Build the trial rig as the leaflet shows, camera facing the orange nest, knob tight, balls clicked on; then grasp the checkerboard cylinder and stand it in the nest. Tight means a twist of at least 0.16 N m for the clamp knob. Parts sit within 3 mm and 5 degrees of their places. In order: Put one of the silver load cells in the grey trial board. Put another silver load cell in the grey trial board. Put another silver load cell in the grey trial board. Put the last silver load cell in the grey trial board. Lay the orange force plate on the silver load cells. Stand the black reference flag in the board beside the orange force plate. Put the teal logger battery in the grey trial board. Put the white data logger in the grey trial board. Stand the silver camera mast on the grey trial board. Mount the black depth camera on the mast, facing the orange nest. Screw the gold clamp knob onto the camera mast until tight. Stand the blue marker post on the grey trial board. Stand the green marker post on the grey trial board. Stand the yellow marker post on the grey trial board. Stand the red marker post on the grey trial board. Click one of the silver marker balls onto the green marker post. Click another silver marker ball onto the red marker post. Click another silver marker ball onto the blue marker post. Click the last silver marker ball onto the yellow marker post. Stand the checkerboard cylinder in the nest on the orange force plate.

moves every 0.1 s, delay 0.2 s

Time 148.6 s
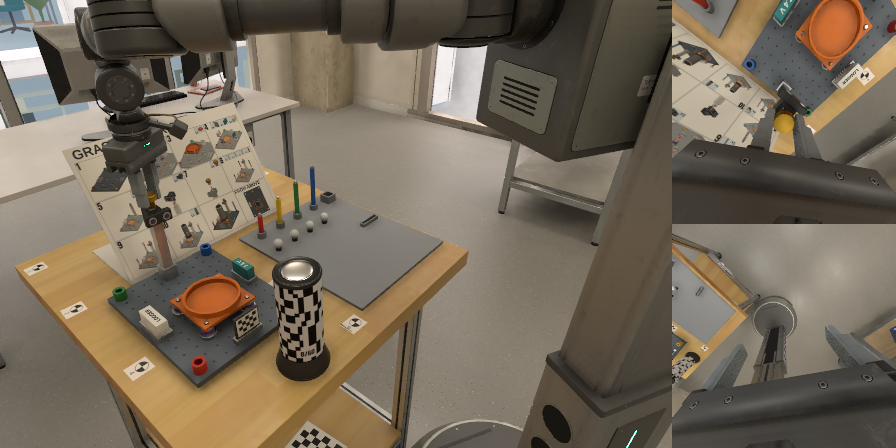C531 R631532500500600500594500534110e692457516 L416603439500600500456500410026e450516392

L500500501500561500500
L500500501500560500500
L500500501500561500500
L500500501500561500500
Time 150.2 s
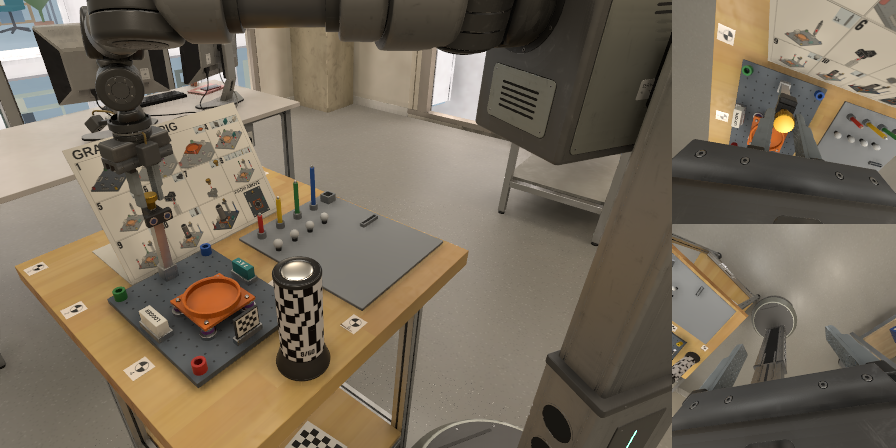C531 R631532500500600500594500534110e692458516 L417604439500600500566500575026e450513393

L501500500500560500500
L501500500500560500500
L500500500500560499500
L500500500500553499500
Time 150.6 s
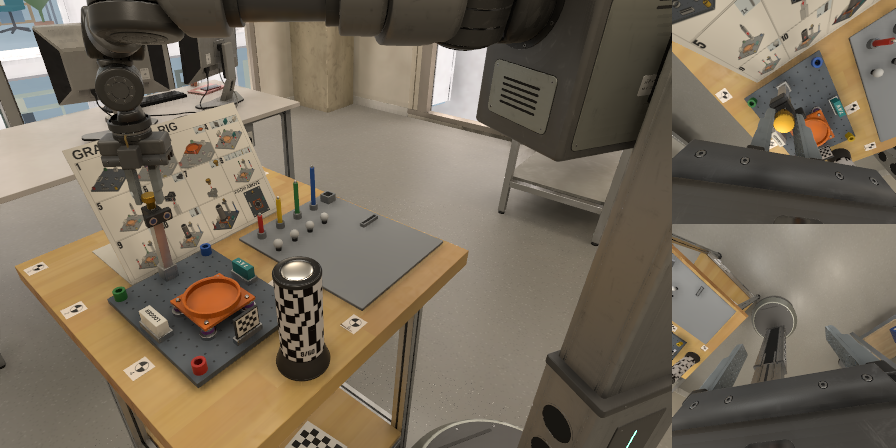C531 R631532500500600500594500534110e692457516 L417604439500600500600500496026e450512393

L500500500500542499500
L500500500500527500500
L501500500500513500500
hold
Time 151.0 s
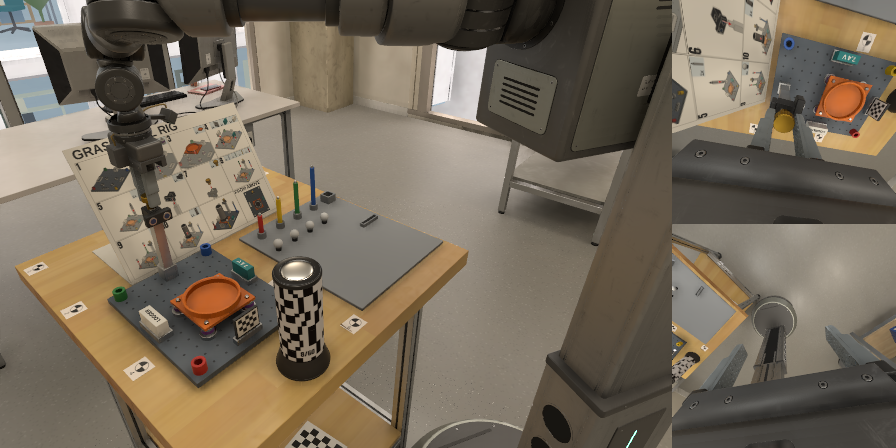C531 R631532500500600500594500534110e692457516 L417604439500600500570500428026e450511394

hold
L500500499500500499515
L500500500500500499511
hold
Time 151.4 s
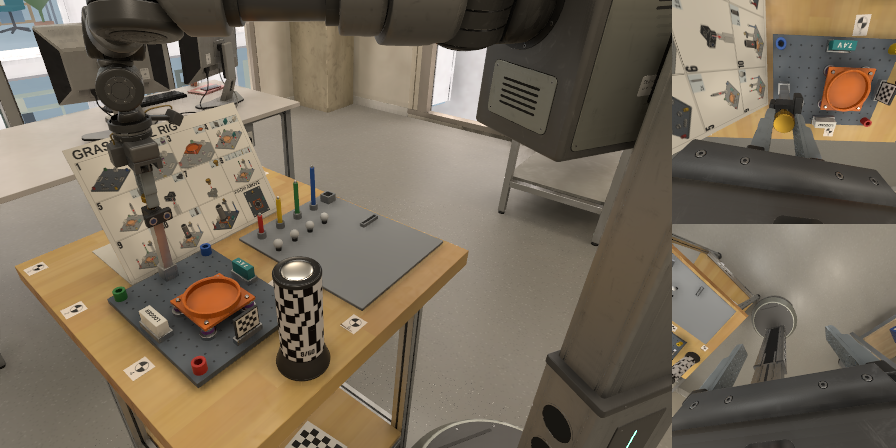C531 R631532500500600500594500534110e692457516 L417604439500600500561500421026e450511394

hold
L500499500500498500500
L500499500500487500500
L501500499500474500500
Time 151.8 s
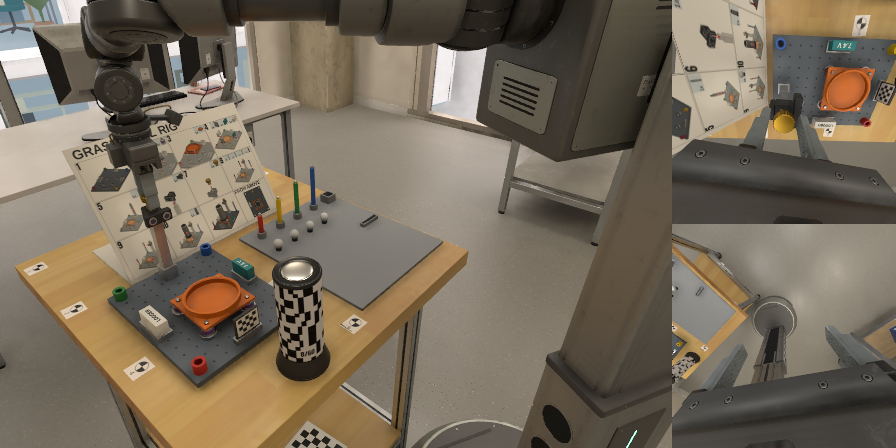C531 R631532500500600500594500534110e692457516 L417604439500600500561500421037e450511394

L501500499500459500500e501498499
L501500500500447500500
L500499501500441500500
L500500500500439500500
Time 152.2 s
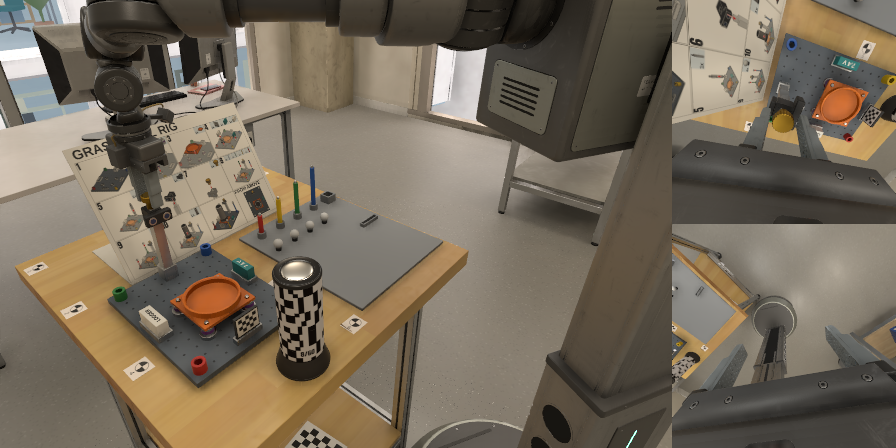C531 R631532500500600500594500534110e692458516 L417604439501600500590499456037e450511394

L500500500500440500500
L500500500500440500500
L500500500500439500500
L500500500500440500500
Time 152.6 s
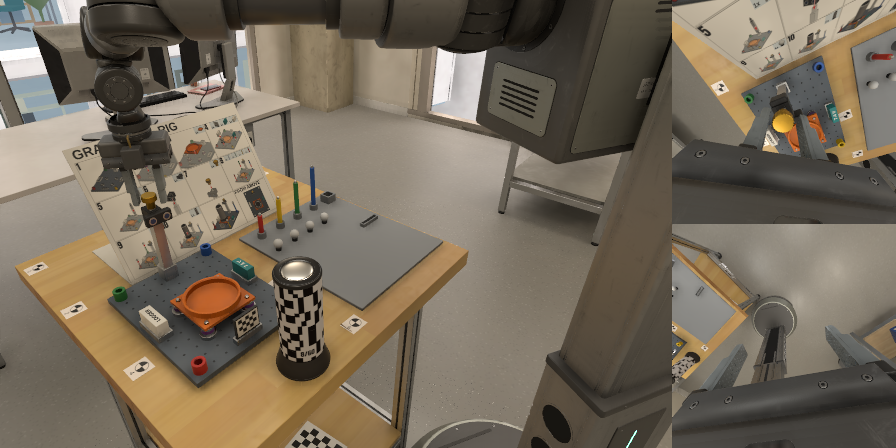C531 R631532500500600500594500534110e692458516 L417604439501600500595499530037e450513393

L501500501499440500500e500498502
L500500501499440500500
L500499501500440500500
L500500499500439500500
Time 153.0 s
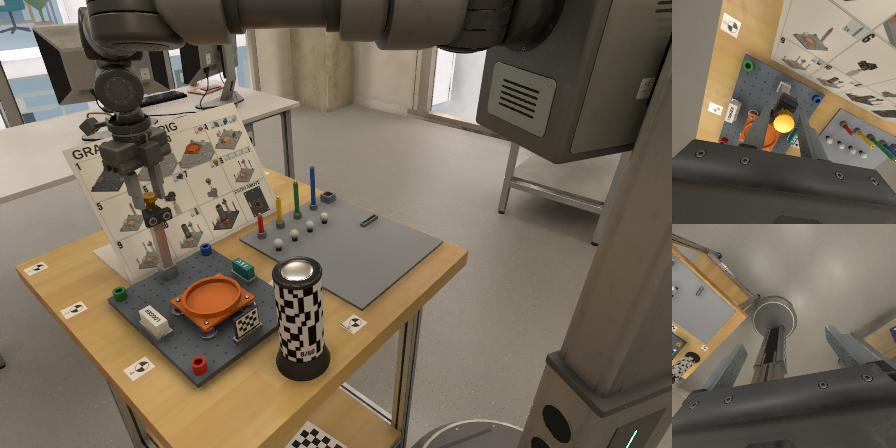C531 R631532500500600500594500534110e692458516 L417604439500600500537500593037e450513393

L500500500500439500500
L500500500500439500500
L500500500500439500500
L500500500500440500500
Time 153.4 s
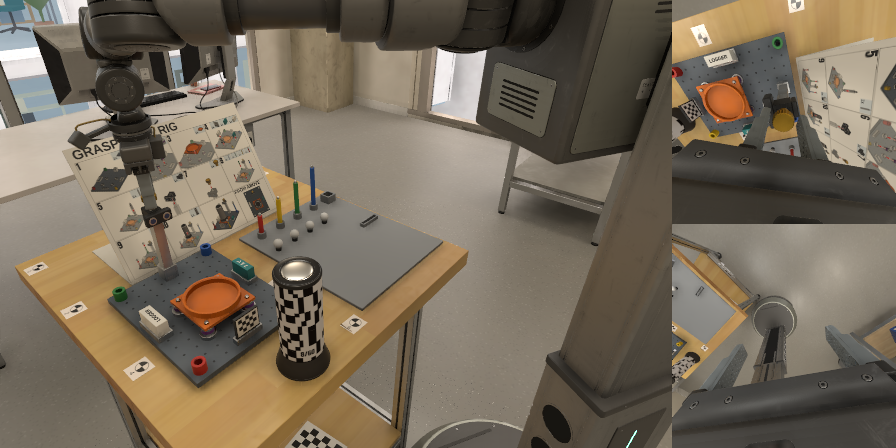C531 R631532500500600500594500534110e692458516 L417604439500600500442500582037e450515393

L500499500500440500500
L500499500500440500500e499499500
L500500500500439500500
L500500500500439500500
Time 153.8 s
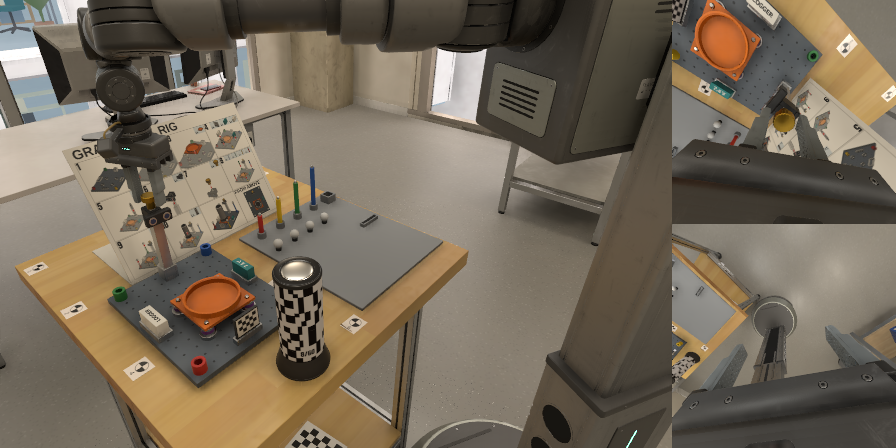C531 R631532500500600500594500534110e692458516 L416604439500600500402500519037e450516393

L500500499500439500500
L500500499500439500500
L500500499500439500500
L501500500500441500500e500499500
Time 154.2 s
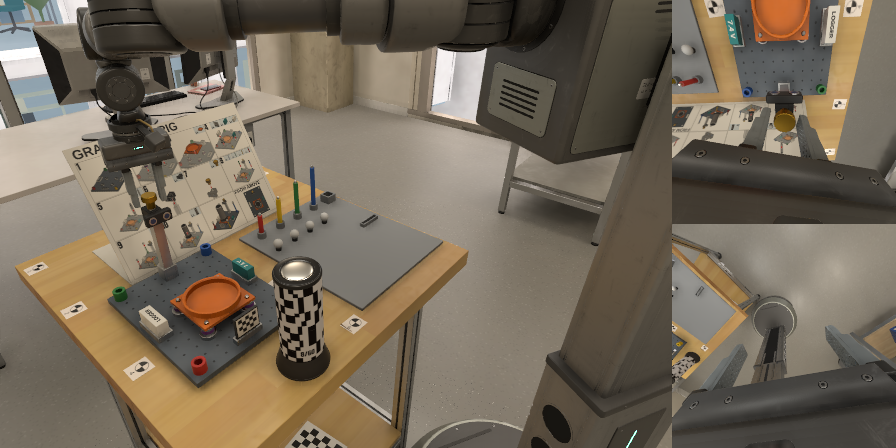C531 R631532500500600500594500534110e692458516 L416604439500600500423499436037e450516393

L501500500500452500500
L501499501501465500463
L500499500500481500500
hold
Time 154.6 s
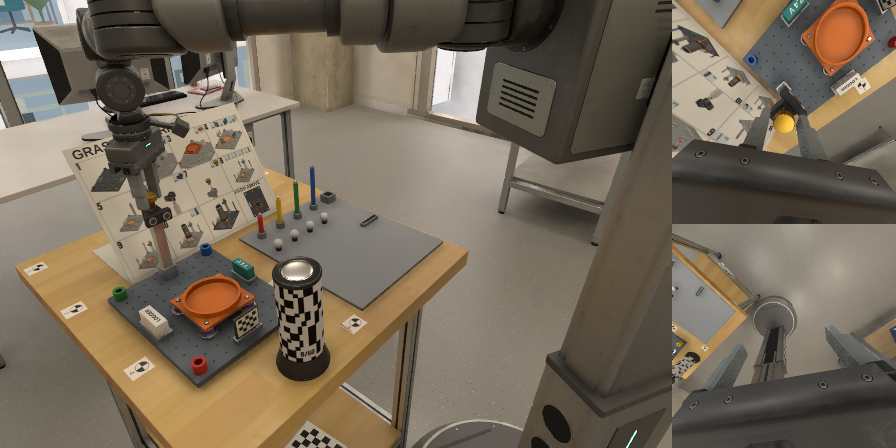C531 R631532500500600500594500534110e692458516 L417604439500600499500499400037e450516392

L500500500
hold
hold
L500500500500502500500
